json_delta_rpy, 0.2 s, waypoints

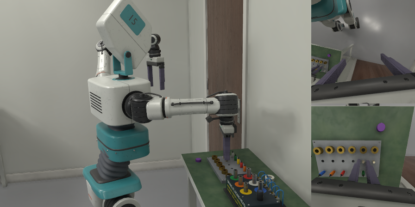R 494 -189 41, 0 0 -100, 50 87 0, 20. L 360 255 343, 0 0 -100, 0 100 0, 128. Base. Camera -417 -1294 652, 43 87 -23, 89 -45 -5

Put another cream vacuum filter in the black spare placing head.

{"right": {"position": {"x": 0.2, "y": 0.5, "z": -7.0}, "rotation": {"roll": 0.1, "pitch": -0.1, "yaw": 0.0}}, "base": {"forward": -0.1, "left": 0.0, "turn_left": 0.0}}
